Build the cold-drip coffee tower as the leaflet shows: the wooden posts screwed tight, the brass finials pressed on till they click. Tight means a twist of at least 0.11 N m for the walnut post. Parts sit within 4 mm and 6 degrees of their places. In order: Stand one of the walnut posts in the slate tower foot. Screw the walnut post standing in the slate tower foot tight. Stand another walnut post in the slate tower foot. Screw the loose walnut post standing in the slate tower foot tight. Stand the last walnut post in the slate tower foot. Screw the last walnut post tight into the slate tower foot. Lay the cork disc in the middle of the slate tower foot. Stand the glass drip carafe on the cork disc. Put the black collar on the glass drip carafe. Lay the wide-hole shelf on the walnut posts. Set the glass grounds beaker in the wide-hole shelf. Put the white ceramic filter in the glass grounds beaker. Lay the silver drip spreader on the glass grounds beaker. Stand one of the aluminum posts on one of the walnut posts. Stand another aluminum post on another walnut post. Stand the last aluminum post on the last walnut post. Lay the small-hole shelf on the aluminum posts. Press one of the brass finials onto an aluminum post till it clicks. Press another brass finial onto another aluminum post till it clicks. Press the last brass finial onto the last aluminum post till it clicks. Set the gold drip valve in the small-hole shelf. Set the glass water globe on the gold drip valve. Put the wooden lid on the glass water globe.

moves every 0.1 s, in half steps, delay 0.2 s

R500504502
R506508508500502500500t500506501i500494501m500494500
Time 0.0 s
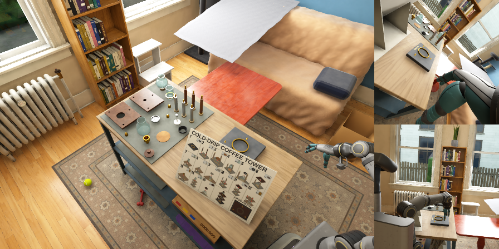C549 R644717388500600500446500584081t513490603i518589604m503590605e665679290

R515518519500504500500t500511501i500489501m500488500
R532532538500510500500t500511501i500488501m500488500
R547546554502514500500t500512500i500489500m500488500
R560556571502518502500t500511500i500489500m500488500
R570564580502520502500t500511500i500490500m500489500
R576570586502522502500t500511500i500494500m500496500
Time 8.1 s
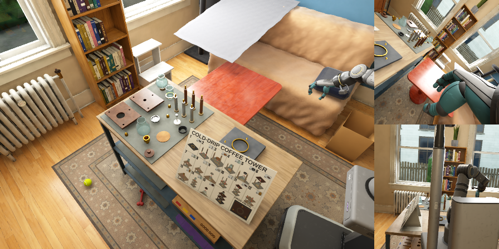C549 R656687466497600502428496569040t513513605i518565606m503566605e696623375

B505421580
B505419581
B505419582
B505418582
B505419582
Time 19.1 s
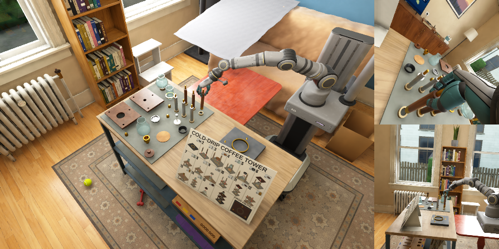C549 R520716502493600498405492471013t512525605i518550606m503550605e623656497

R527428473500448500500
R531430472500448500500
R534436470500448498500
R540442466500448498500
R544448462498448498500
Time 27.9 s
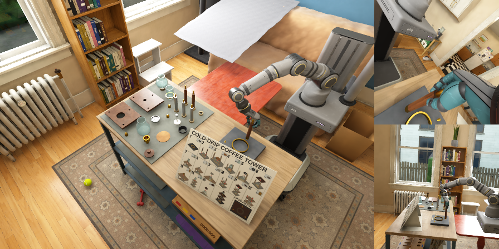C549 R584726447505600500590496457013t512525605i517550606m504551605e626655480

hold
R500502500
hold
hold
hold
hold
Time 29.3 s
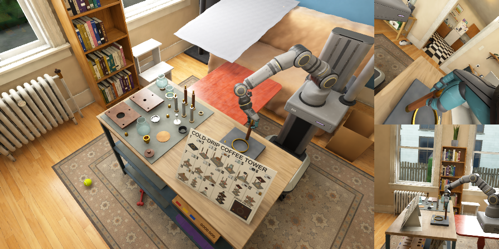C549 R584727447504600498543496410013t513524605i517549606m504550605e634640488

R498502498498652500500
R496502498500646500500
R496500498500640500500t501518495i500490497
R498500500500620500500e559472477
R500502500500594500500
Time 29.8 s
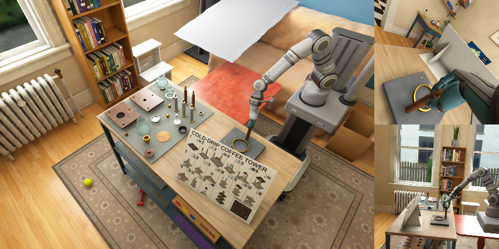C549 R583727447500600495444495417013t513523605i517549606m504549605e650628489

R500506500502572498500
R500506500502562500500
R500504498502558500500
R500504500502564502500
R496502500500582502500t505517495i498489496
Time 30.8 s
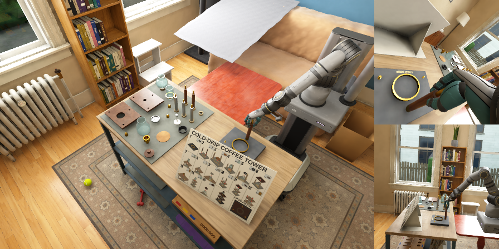C549 R583727447496600498402496519013t512525605i518549606m504550605e667630462

R498502500500502500500
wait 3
Rt503510497i499493497m500498499
Rt500502500i500499500m500499500
Rt500499500i500501500m500501500
Rt500499500i500502500m500502500
Rt500499500i500502500m500503500
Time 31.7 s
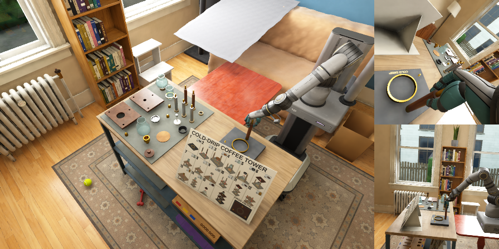C549 R583727447496600499403496525016t511522605i518551607m503552605e667631461

Rt501498500i500503500m500503500
Rt501494499i500509499m500507500
Rt501493499i500510499m500508500
Rt501496499m500506500
Rt501499500i499503500
hold
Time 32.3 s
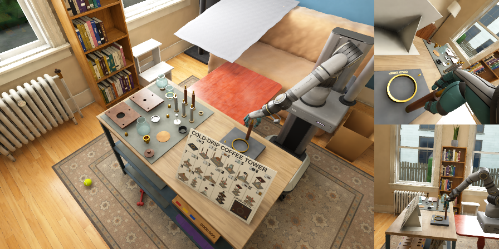C549 R583727447496600499403496525032t512516604i518561606m503560605e667631461

Rt500501500
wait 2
R500502500500486500500
R500502500500454498500
R500504500502430496500
R500504502502426496500
R500504502502434498500
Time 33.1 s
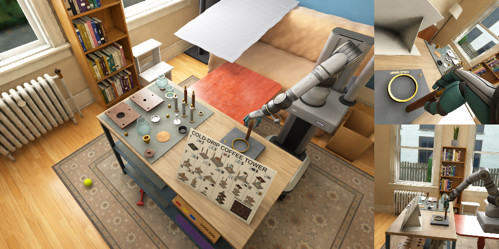C549 R583727447496600499401496513031t513517604i517561606m503561605e666629465

R500504500500444498500
R500504500500450498500
R500504500500452498500
R500504500500454498500
R500504500500456498500
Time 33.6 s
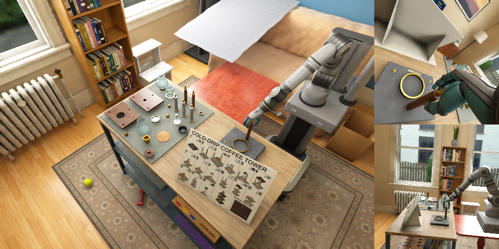C549 R583727447499600499404499471031t513517604i517561606m503561605e658626479

R500504500500458498500
R500504500500458498500
R500500498500464500500
R498498498498474500500
hold
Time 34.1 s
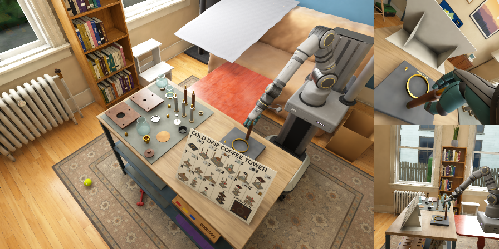C549 R583728448500600501418501443031t513517604i517561606m503561605e648629500

hold
hold
hold
hold
hold
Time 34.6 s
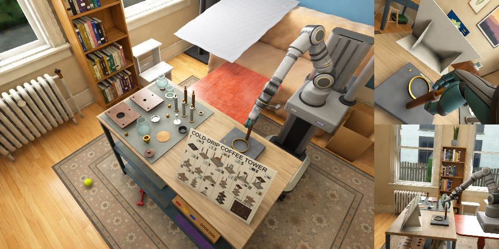C549 R583727448500600500423500437031t513517604i517561606m503561605e646630505

hold
hold
R500506498
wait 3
Rt500501500i500497500m500498500
Rt500505500i500494500m500495500
Ri500493500
Rt500504500i500493500m500495500
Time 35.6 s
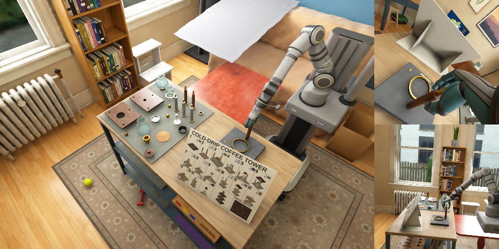C549 R583727447500600500423500437028t513518604i517559606m503559605e646630505

Rt500504500i500493499m500495500
Rt500504500i500493499m500495500
Rt500504500i500498500m500495500
R500504498t500499500m500495500
Rm500495500
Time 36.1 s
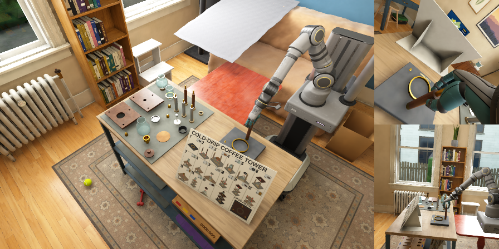C549 R583727447500600500423500437016t513523605i518552606m503551605e646630505

Rt500503500i500496499m500499500
Rt501509498i500493498m500499499
Rt501512497i500491497m500498498
Rm500497498
Ri499491497m500496498
Rt501511497
Ri499491497
R500504498500502500500
R500506500500516500500t501512497i500490497
R500508500502534500500
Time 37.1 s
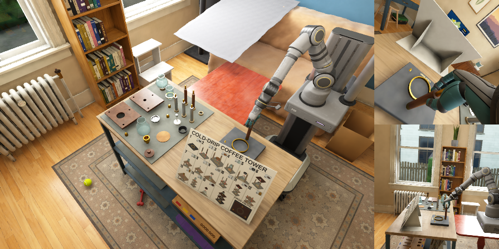C549 R583727447500600500423500437013t513524604i517551606m503549605e646630505

R500506500502548500500e550470392
R500504498500556500500t501513496i499489496e551476398
R500500500500562502500t502514496m501496499
R500502500500584502500t503514496
R498502500500610502500m501495498
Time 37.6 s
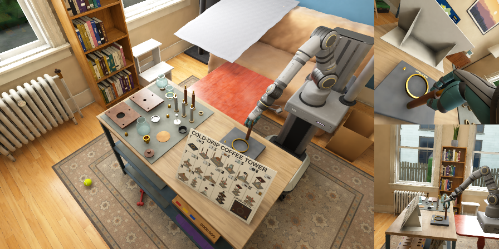C549 R583728447501600500408501461012t511525604i518550606m503549605e653626488

R500502502500634502500t504514496
R500502502500646502500
R502502500502652502500
R504502500502650500500
R504502498502616500500
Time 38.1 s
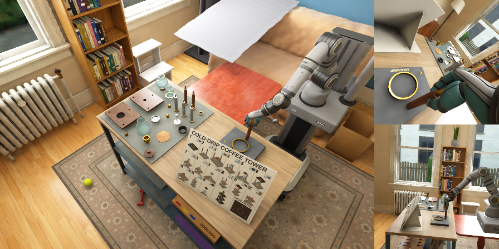C549 R583727448500600499410500544013t512524605i518550606m504549605e652629477

R504502498
hold
R502502498500510500500
hold
hold
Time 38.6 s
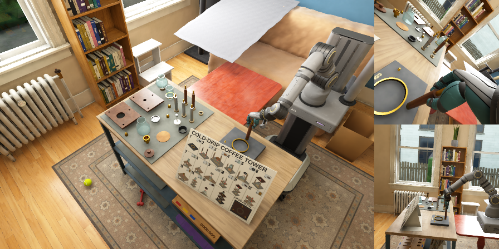C549 R583727448500600500442500582013t512525604i518551606m504549605e647635471

Rt504514496i499488496
Rt503509498i499493498m500497499
Rt500501500i500499500m500499500
Rt500499500i500501500m500501500
R500502500t500498500i500501500m500501500
R500502500t500498499i500501499m500502499
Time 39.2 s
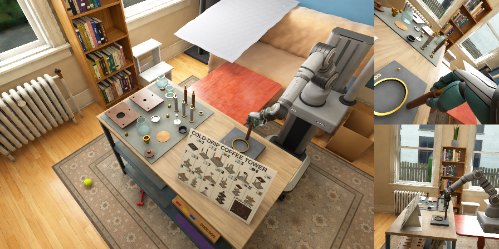C549 R583727448500600500443500582016t512524605i519553606m504551606e647635471

Rt500497499i500502499m500502499
Rt500493500i499508499m500509499
Ri499510499m500510500
Rt500496501i499506500m500507501
Rm500503500
Rt501500500i500499500
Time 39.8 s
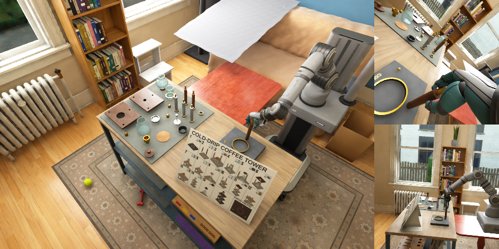C549 R583727447500600500443500582031t512518604i518561605m503560605e647635471

hold
R500502500500484500500
R498502500500446500500
R498502500500406500500
R498502500500378500500
R500502498500368500500
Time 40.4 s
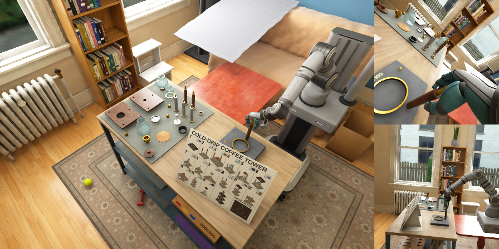C549 R583727447500600500432500574032t513517604i518561605m503561605e649632474

R500504498500364500500
R502504498500372500500
R502504500500394500500
R502502500500416500500
R502504500500432498500
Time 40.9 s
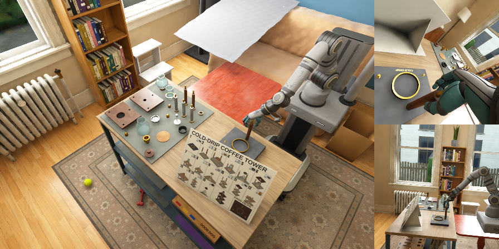C549 R583727447500600500400500495032t513517604i518561605m503561605e655626483

R502506500500438498500
R500506500498454500500
R498504500498472502500
hold
R500506498500496500500
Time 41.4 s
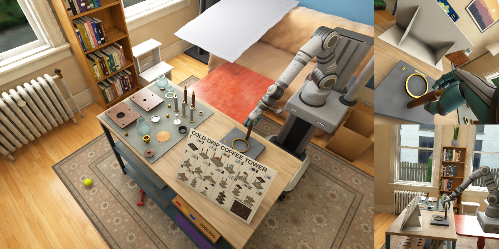C549 R583727447500600501412501452032t513517604i518561605m503561605e651627493

hold
hold
hold
hold
Rt500504500i500497500m500497500
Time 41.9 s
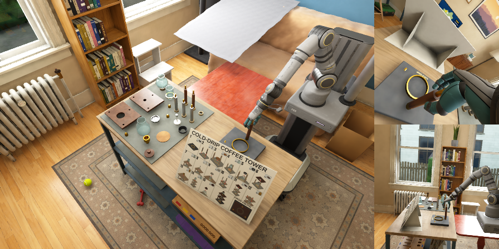C549 R583727447500600500414500449032t513517604i518561605m503561605e651627494

Rt500505500i500496500m500496500
Ri500496500m500496500
Rt500504500i500496500m500496500
Rt500504500i500496500m500496500
Rt500504500i500496500m500496500
Rt500499500i500496500m500496500
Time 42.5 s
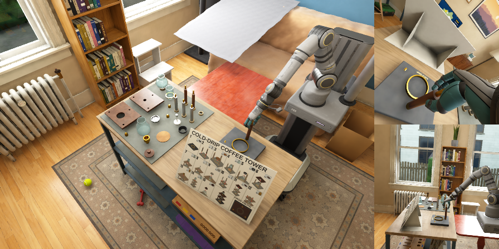C549 R583727447500600500414500449021t513522605i518556605m503556605e651627495

Ri500496500m500496500
Ri500495500m500496500
Ri499500500m500496500
Ri500501500m500495500
Rt500504499i500497499m500500499
Rt500509498i500493498m500499499
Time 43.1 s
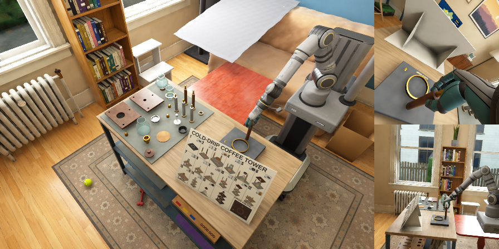C549 R583727447500600500414500449017t513522605i518552605m503550606e651627495

hold
Rt500509498i499493498m500497499
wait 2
R500504500
R500506500500506500500t501509498
R502506500500522500500
R502506500500538500500
R500504500500552500500
R500504500500558500500t501509498i500492498
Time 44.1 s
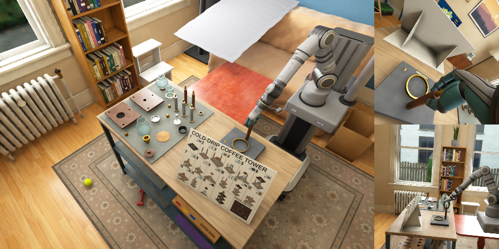C549 R583727447500600500411500454014t513524604i518551605m503550605e653626490

R500504500500572502500t502511497i500491497m501496498
R498504500500596502500t502510497i499492497
R500504502500620502500t502509498m500497499
R500504502500636500500t502511497
R502504502500642500500t502513497i500492498m500497499
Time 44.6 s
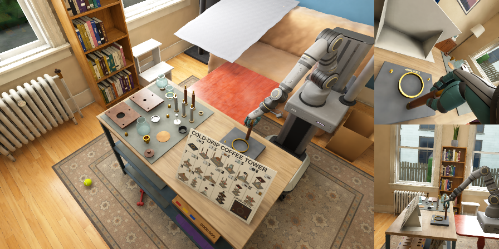C549 R583727447500600500400500501013t512524604i518550605m504550605e654627481

R502504500502644498500t502514496i500491497
R504504500502644498500
R504504500502644498500
R504504500500642498500t503513496
R504504498500642500500
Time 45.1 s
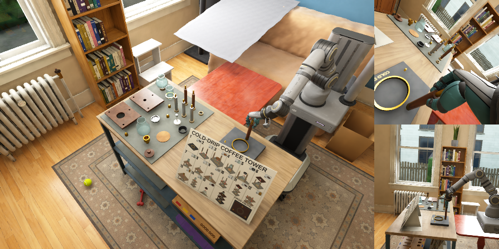C549 R583727448500600500444500583013t512524604i518550605m503550605e645637471

R502504498500622500500e438574489
R502504498500582498500
hold
hold
Rt502510497
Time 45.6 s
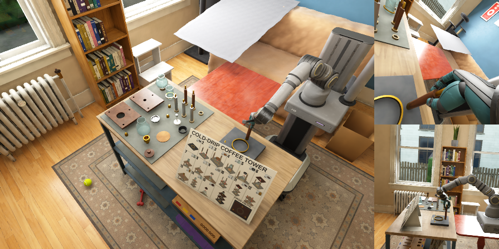C549 R583727448500600500522500598013t513525604i519551605m503550605e634649467

R500504500500500500500t502512496m500496498
Rt502510497i499492497m500497498
Rt501504499i499497499m500499500
R500502498t500499500i500501500m500501500
Rt500499500i500501500m500502500
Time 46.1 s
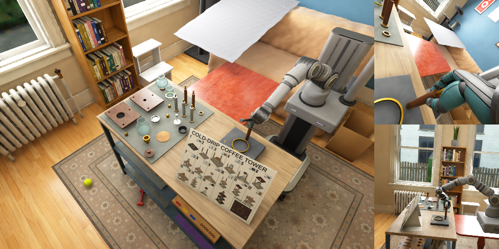C549 R583727448500600500525500597015t513524604i519552606m503551605e634650467

Rt500498500i500502500m500502500
R500502500t500498500i500502500m500503500
Rt500495500i500506500m500506500
Rt500494500i500509499m500509500
Rt500496500i499507499
hold
Ri499500500
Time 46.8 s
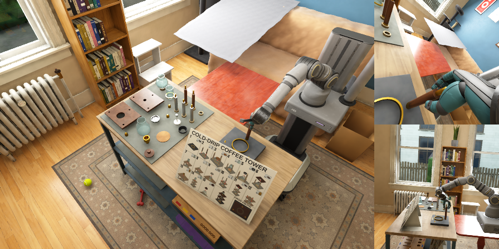C549 R583727448500600500525500597030t513518604i518561605m503560605e634650467

hold
R500502500500496500500
R500502500500466500500
R500502500500428500500
R500502500500396500500
R500502500500380500500
R500502500500376500500
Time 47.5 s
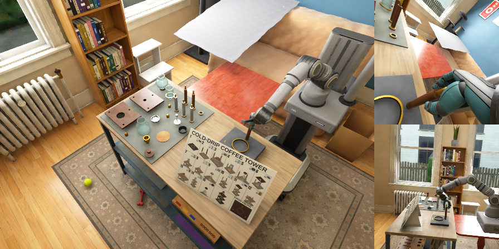C549 R583727447500600500504500600031t513517604i518561605m503561605e637645469

R500502500500374500500
R500502500500374500500
R500502500500374500500
R500502500500374500500
R500502500500376500500
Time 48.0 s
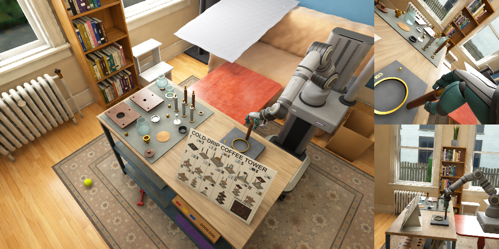C549 R583727448500600500427500569031t513517604i517561605m503561605e647632477

R500502498498376500500
R500502498498378500500
R500504500498392500500
R502504502500408500500
R500506502500424498500
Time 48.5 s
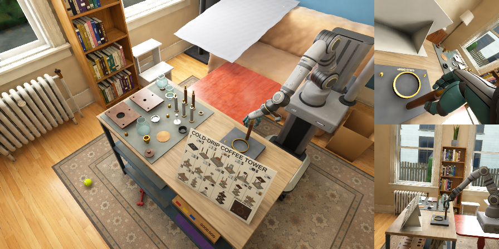C549 R583727447500600501400500490031t513517604i517561605m503561605e654626486

R498506500498436500500
R496502500498456500500
hold
hold
R500504498498498500500
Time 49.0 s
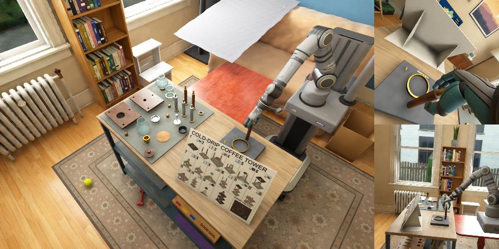C549 R583727448500600501416501446031t513517604i517561605m503561605e649628499

hold
hold
hold
R498506498t500503500i500498500m500497500
R496506498t500504500i500496500m500495500
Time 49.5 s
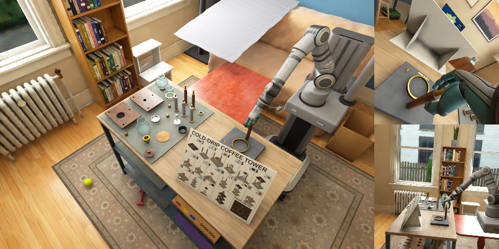C549 R583727447500600500417500444031t513517604i517561605m503561605e649628500

Rt500504500
Rt500503500i500496500m500495500
Rt500503500i500496500m500495500
R500506498500504500500t500503500i500496500m500495500
R502508498502524500500t500501500i500496500m500495500
R502506498502546500500t500498500i500496500m500495500e534482430
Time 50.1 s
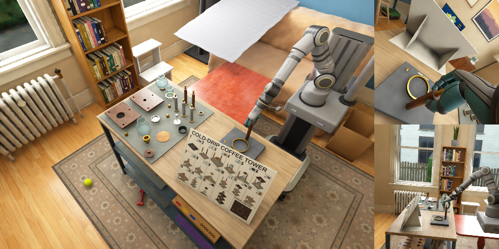C549 R583727447500600500417500444020t513522604i517555605m503554605e648629500

R500502496500564500500i500496500m500495500
R498500498500576502500t499500500i501500500m500499500
R498502502500598502500t500506499i500498499m500499499
R500502502500622502500t501511498i500495498m500497498
R500504500500644502500t501514497i499493498m500496498
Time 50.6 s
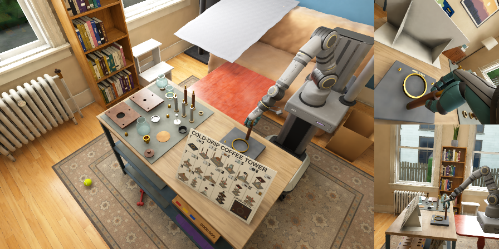C549 R583727447501600500403501475017t513521604i518552605m503550606e652627488

R502504500500654502500
R502504500502658500500t503514496i499493498m501496498
R504504500502658498500i500494498
R504504498502658498500
R504504498500656498500
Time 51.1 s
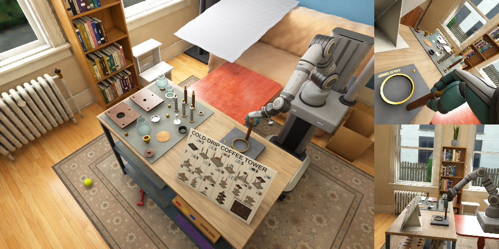C549 R583727448499600499425500566013t511523604i517550605m503549605e644634477

R504504496500656498500
R502504496500652498500
R502504496500614498500
R502504496500568498500t504511497i499492497m500494498
hold
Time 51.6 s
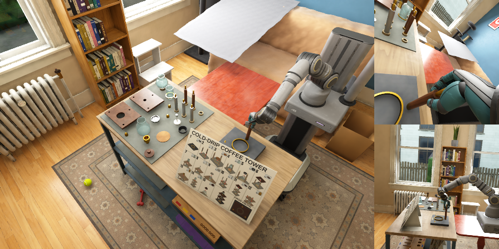C549 R583727448499600500521500598013t511525604i518551605m504550605e632651469

hold
R500502498
hold
Rt501506499i500495499m500497499
Rt500501500i500499500m500499500
